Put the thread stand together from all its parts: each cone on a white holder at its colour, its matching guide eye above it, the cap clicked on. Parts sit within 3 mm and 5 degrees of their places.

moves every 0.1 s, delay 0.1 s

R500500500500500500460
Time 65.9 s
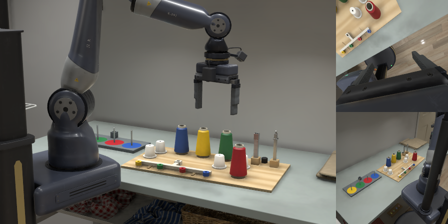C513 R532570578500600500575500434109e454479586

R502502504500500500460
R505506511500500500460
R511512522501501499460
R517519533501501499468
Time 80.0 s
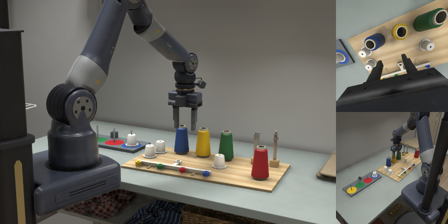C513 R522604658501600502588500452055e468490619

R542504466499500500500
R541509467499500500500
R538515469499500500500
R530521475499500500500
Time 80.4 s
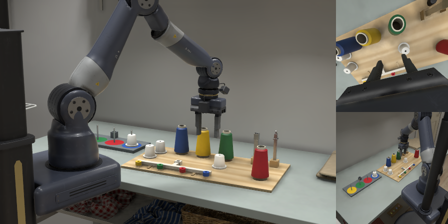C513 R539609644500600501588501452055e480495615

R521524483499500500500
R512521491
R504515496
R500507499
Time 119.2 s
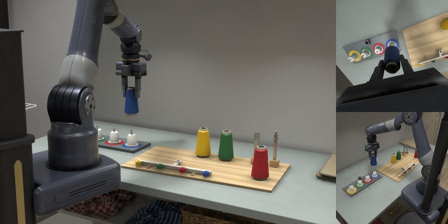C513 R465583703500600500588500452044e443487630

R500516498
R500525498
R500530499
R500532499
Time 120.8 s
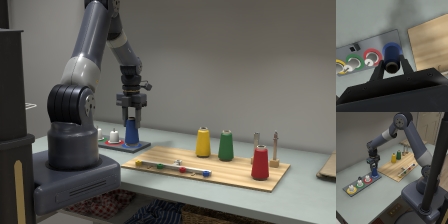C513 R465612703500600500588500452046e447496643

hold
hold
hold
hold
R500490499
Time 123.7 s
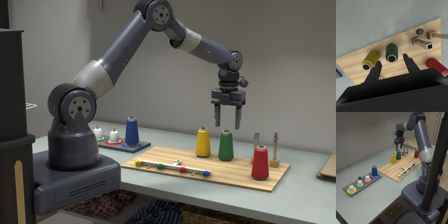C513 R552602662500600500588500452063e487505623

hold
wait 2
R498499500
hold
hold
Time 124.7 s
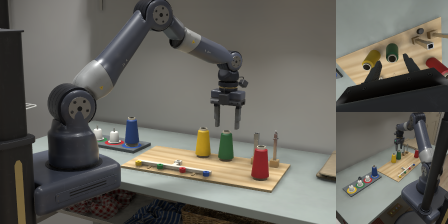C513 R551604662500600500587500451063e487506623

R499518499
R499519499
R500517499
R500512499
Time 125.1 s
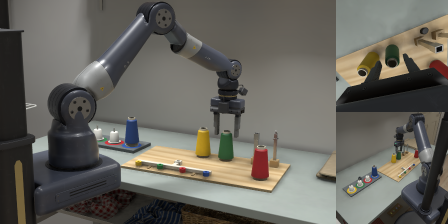C513 R551613662500600500587500451063e490509625

R499508499
R499504499
hold
hold
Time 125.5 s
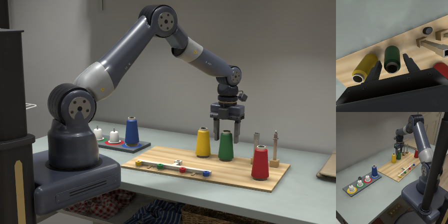C513 R551615662500600500587500451063e491510625

hold
R500499500500499499475
hold
R499499499500500500500
hold
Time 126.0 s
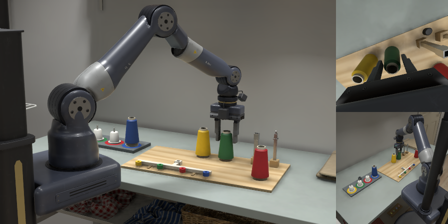C513 R551615662501600500588499452045e490510625

hold
hold
R499499499500500500493
R499499499500500500504
hold
R500499500
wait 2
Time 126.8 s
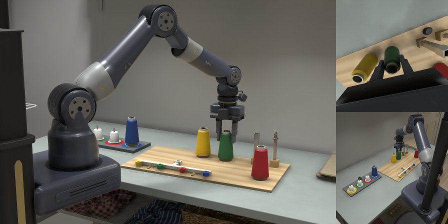C513 R551615662500600500588500452043e490510625

hold
R499490499
R499480499
R497465500
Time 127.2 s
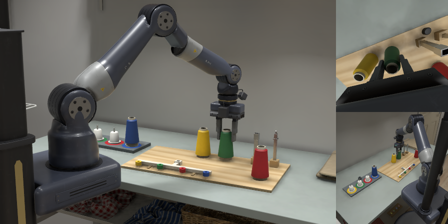C513 R551611662500600500588500452043e489508625

R495454502
R490449504
R485451506
R477454510
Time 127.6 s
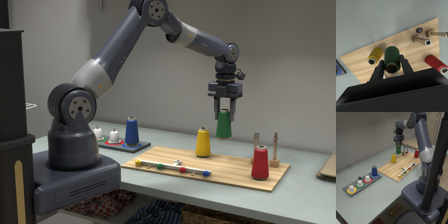C513 R547590664501600500588499452043e481499621

R470460514
R463470517
R457480520
R454490522
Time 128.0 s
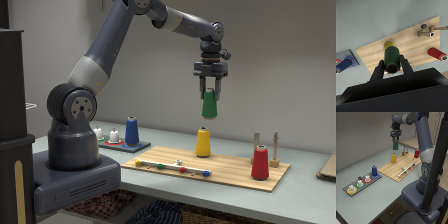C513 R529577673501600500588499452043e469491621

R453496522
R453499522
R453500522
R452500523
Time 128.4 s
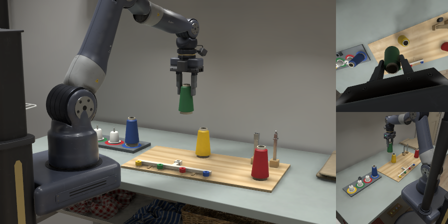C513 R508577683501600500588499452043e459488622

R453499523
R454500522
R453500522
R453499522
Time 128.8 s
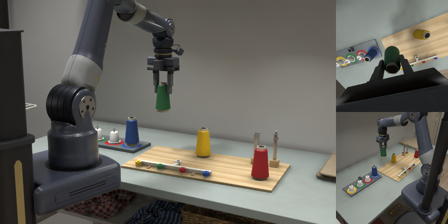C513 R488577693501600500588499452043e451486624

R454499523
R453500523
R453500523
R453500522
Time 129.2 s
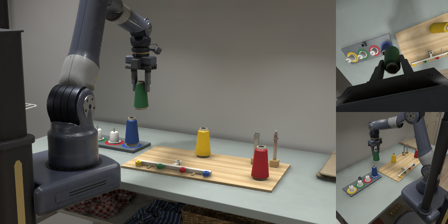C513 R469577702501600500588499452043e444487628

R453500522
R453500522
R453500523
R453502522
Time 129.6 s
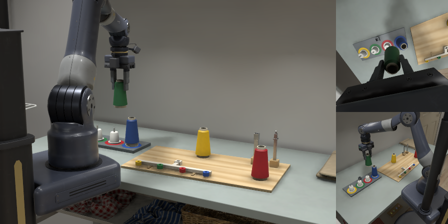C513 R449577713500600500588499452043e437489634

R455504521
R461507519
R469510515
R481511508
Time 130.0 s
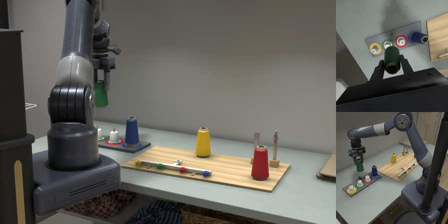C513 R431581721500600500588500452043e430493641

R491509503
hold
R500501500
hold
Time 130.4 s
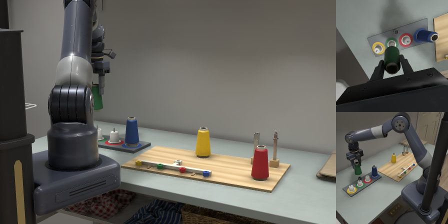C513 R429584722500600500588500452043e429495643

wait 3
R501498498
hold
R501499498
hold
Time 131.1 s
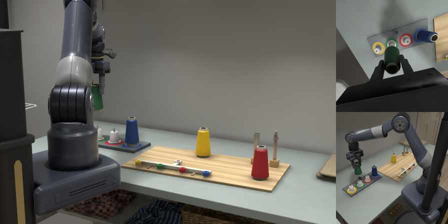C513 R429584722500600500588500452043e429495643

hold
hold
R501506500
R501515501
R501524500
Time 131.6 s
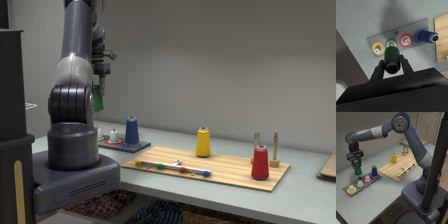C513 R429588723500600500588500452043e430496644

R501530500
R501532500
R501530499
R501526498
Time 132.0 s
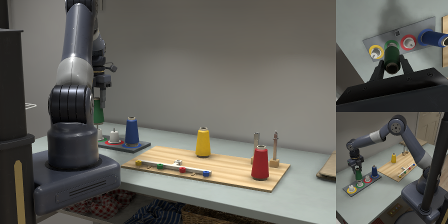C513 R430602723500600500588500452043e430500649

R500522499
R500519499
R500516499
R501512499
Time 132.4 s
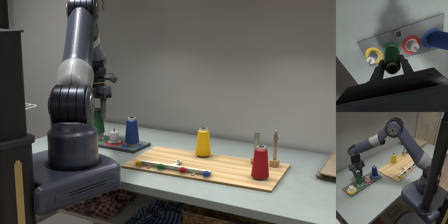C513 R430611723500600500588500452043e430503653

R500508499
R500503499
hold
hold
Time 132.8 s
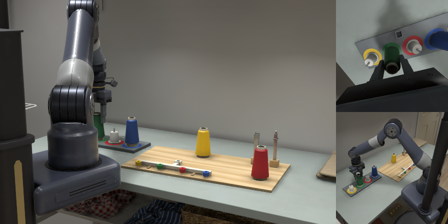C513 R430612723500600500588500452043e430504654

R500499499500500499519
hold
hold
hold
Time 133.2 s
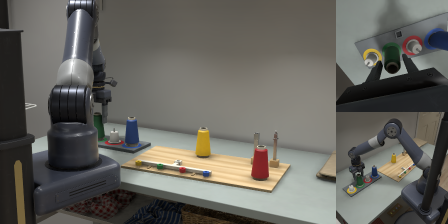C513 R430612723501600500588499452062e429504654

hold
hold
R501490499
R501480499
R502471498
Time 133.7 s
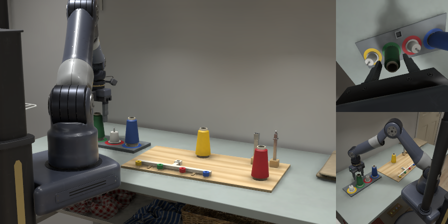C513 R430608723501600500588499452062e429503652

R506467495
R520470488
R535478481
R544487478
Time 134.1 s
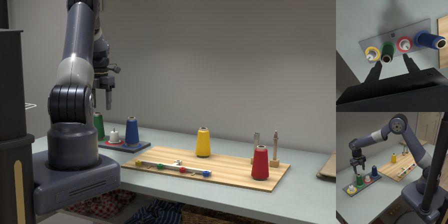C513 R438596718501600500588499452062e433496645

R546493476
R547498475
R548499474500500500500
R548500474
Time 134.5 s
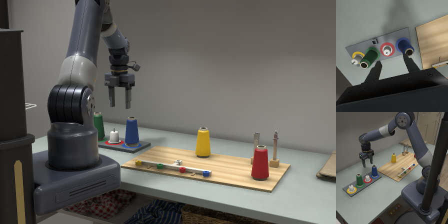C513 R462595707500600500588500452062e442492638

R548500475
R547500475
R547500475
R548500475
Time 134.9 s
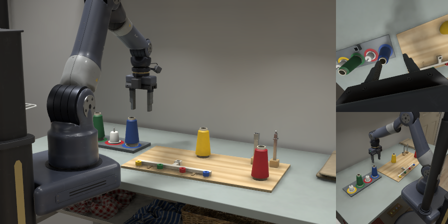C513 R480595698500600500588500452062e450490633

R548500475
R547500475
R548500475
R548500475500500500500
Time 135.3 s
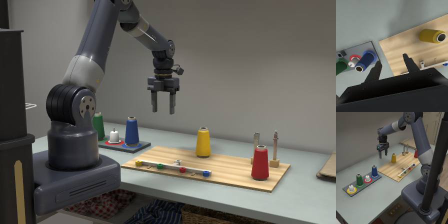C513 R501595687500600500588500452062e459491629

R547501475
R547503475
R546505476
R541507479
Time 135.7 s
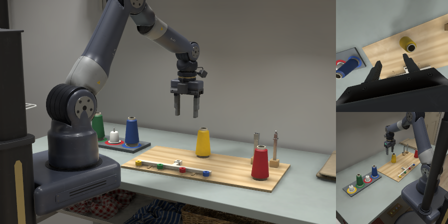C513 R522597676500600500588500452062e469494626

R532510483
R520511489
R510510495
R503505498
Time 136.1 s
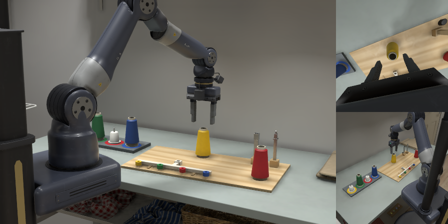C513 R532602672500600500588500452062e476498626

R500501499
hold
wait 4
R499499500
hold
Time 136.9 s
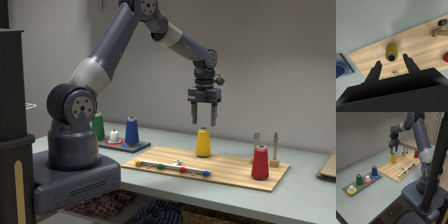C513 R532602671500600500588500452062e476498626

hold
hold
R500504499
R500510500
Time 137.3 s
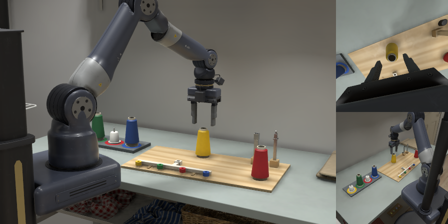C513 R532603672500600500588500452062e476498626

R500516500
R500519500
R500519499
R500517499
